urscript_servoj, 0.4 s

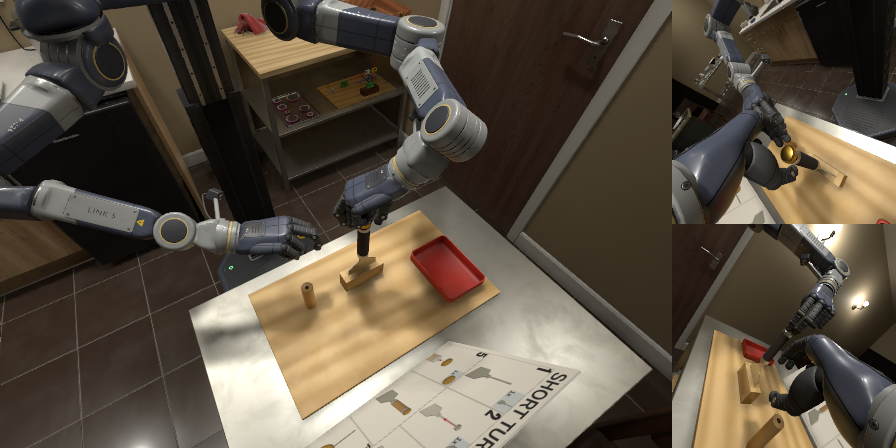R joints 46 75 -115 95 12 9 56, 488 9 972, 24 52 -82, 34 74 57, 43, tips 15 18 124, 24 76 125, 6 76 125, -10 40 66, -21 39 60. L joints 27 85 -84 53 120 -94 -93, 532 125 1039, 0 -1 -100, 51 86 -1, 37, tips 15 -21 124, 24 -72 126, 7 -73 125, -10 -40 66, -21 -39 60. Torso joints 638. Base. Camera 858 -103 1521, -56 28 -78, 49 87 -4
servoj([0.7972, 1.3113, -2.0141, 1.6591, 0.2098, 0.1623, 0.9799]) # right
rq_move(140) # right
set_thumb([0.015, 0.018, 0.124]) # right
set_index([0.024, 0.076, 0.125]) # right
set_middle([0.006, 0.076, 0.125]) # right
set_ring([-0.010, 0.040, 0.066]) # right
set_little([-0.021, 0.039, 0.060]) # right
servoj([0.4742, 1.4909, -1.4621, 0.9251, 2.0971, -1.6475, -1.6216]) # left
rq_move(157) # left
set_thumb([0.015, -0.021, 0.124]) # left
set_index([0.024, -0.072, 0.126]) # left
set_middle([0.007, -0.073, 0.125]) # left
set_ring([-0.010, -0.040, 0.066]) # left
set_little([-0.021, -0.039, 0.060]) # left
set_torso([0.638])
set_base([0.000, 0.000, 0.0000])

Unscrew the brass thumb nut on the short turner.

servoj([0.7977, 1.3161, -2.0125, 1.6639, 0.2115, 0.1599, 0.9821]) # right
rq_move(139) # right
set_index([0.024, 0.077, 0.125]) # right
set_ring([-0.010, 0.040, 0.065]) # right
servoj([0.3341, 1.5254, -1.4964, 0.7449, 2.0878, -1.8387, -1.9283]) # left
set_ring([-0.010, -0.040, 0.065]) # left
set_torso([0.637])
set_base([0.000, 0.000, -0.0001])
